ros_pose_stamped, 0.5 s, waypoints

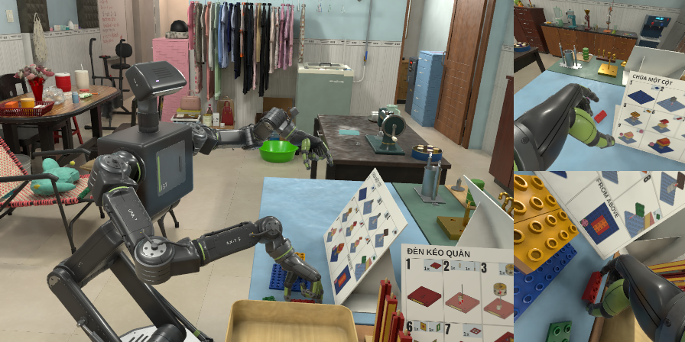R 601 -164 18, 11 -28 -95, 94 35 0, 39, tips 15 8 124, 15 81 125, 7 44 72, -10 40 64, -21 40 58. L 499 311 249, 50 -41 -76, -64 -77 -1, 53, tips 15 0 125, 15 -94 125, 6 -43 74, -10 -40 66, -21 -39 59. Base. Camera 850 -1145 739, -35 88 -33, 92 38 3
right_pose: {position: {x: 0.6012, y: -0.1636, z: 0.0180}, orientation: {x: 0.565, y: 0.811, z: -0.087, w: 0.127}}
right_gripper: {position: 0.0394}
right_thumb: {thumb_x: 0.0149, thumb_y: 0.0082, thumb_z: 0.1241}
right_index: {index_x: 0.0150, index_y: 0.0812, index_z: 0.1252}
right_middle: {middle_x: 0.0065, middle_y: 0.0440, middle_z: 0.0720}
right_ring: {ring_x: -0.0100, ring_y: 0.0399, ring_z: 0.0642}
right_little: {little_x: -0.0212, little_y: 0.0395, little_z: 0.0578}
left_pose: {position: {x: 0.4989, y: 0.3110, z: 0.2488}, orientation: {x: 0.882, y: -0.322, z: 0.323, w: 0.115}}
left_gripper: {position: 0.0533}
left_thumb: {thumb_x: 0.0151, thumb_y: -0.0003, thumb_z: 0.1248}
left_index: {index_x: 0.0151, index_y: -0.0938, index_z: 0.1254}
left_middle: {middle_x: 0.0061, middle_y: -0.0432, middle_z: 0.0744}
left_ring: {ring_x: -0.0100, ring_y: -0.0404, ring_z: 0.0660}
left_little: {little_x: -0.0212, little_y: -0.0394, little_z: 0.0593}
base: {forward: 0.0000, left: 0.0000, turn_left: 0.000}

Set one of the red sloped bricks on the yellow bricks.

right_pose: {position: {x: 0.6011, y: -0.1639, z: 0.0602}, orientation: {x: 0.565, y: 0.811, z: -0.087, w: 0.127}}
right_gripper: {position: 0.0244}
right_thumb: {thumb_x: 0.0159, thumb_y: 0.0322, thumb_z: 0.1211}
right_index: {index_x: 0.0170, index_y: 0.0582, index_z: 0.1212}
right_middle: {middle_x: 0.0066, middle_y: 0.0440, middle_z: 0.0674}
right_ring: {ring_x: -0.0099, ring_y: 0.0399, ring_z: 0.0596}
right_little: {little_x: -0.0211, little_y: 0.0399, little_z: 0.0543}
left_pose: {position: {x: 0.4988, y: 0.3109, z: 0.2489}, orientation: {x: 0.882, y: -0.322, z: 0.323, w: 0.115}}
left_gripper: {position: 0.0531}
left_thumb: {thumb_x: 0.0158, thumb_y: -0.0007, thumb_z: 0.1252}
left_index: {index_x: 0.0151, index_y: -0.0944, index_z: 0.1254}
left_middle: {middle_x: 0.0061, middle_y: -0.0432, middle_z: 0.0745}
left_ring: {ring_x: -0.0100, ring_y: -0.0398, ring_z: 0.0664}
left_little: {little_x: -0.0209, little_y: -0.0395, little_z: 0.0593}
base: {forward: 0.0002, left: 0.0000, turn_left: 0.000}
